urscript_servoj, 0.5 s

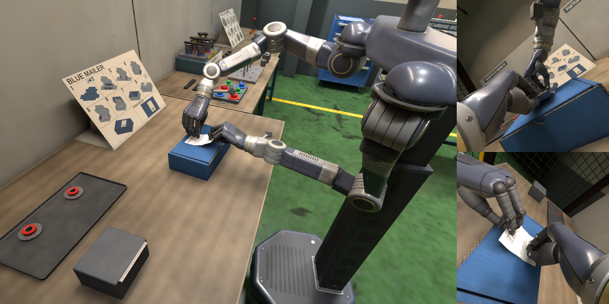R joints 31 90 -115 66 -32 41 108, 571 -78 943, 3 14 -99, 25 96 14, 0, tips 15 41 124, 21 51 126, 4 49 125, -13 51 121, -27 53 109. L joints 55 -21 -78 95 58 8 -81, 506 -49 957, 80 -18 -57, -55 16 -82, 0, tips 18 -39 124, 23 -49 124, 7 -49 123, -10 -43 56, -22 -41 51. Torso joints 621. Base. Camera 379 710 1481, 7 -79 -61, -99 -14 8
servoj([0.5439, 1.5787, -2.0139, 1.1506, -0.5537, 0.7224, 1.8832]) # right
rq_move(255) # right
set_thumb([0.015, 0.041, 0.124]) # right
set_index([0.021, 0.051, 0.126]) # right
set_middle([0.004, 0.049, 0.125]) # right
set_ring([-0.013, 0.051, 0.121]) # right
set_little([-0.027, 0.053, 0.109]) # right
servoj([0.9649, -0.3650, -1.3696, 1.6548, 1.0193, 0.1469, -1.4054]) # left
rq_move(255) # left
set_thumb([0.018, -0.039, 0.124]) # left
set_index([0.023, -0.049, 0.124]) # left
set_middle([0.007, -0.049, 0.123]) # left
set_ring([-0.010, -0.043, 0.056]) # left
set_little([-0.022, -0.041, 0.051]) # left
set_torso([0.621])
set_base([0.000, 0.000, 0.0000])

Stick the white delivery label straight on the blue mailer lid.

servoj([0.5287, 1.5548, -2.0186, 1.1287, -0.5572, 0.7189, 1.8710]) # right
set_thumb([0.019, 0.071, 0.109]) # right
set_index([0.019, 0.034, 0.118]) # right
set_middle([0.005, 0.042, 0.121]) # right
servoj([0.9755, -0.3685, -1.3745, 1.6544, 1.0202, 0.1391, -1.4083]) # left
set_thumb([0.019, -0.065, 0.111]) # left
set_index([0.019, -0.033, 0.115]) # left
set_middle([0.006, -0.044, 0.121]) # left
set_ring([-0.011, -0.042, 0.056]) # left
set_little([-0.021, -0.041, 0.051]) # left
set_base([0.000, 0.000, 0.0004])
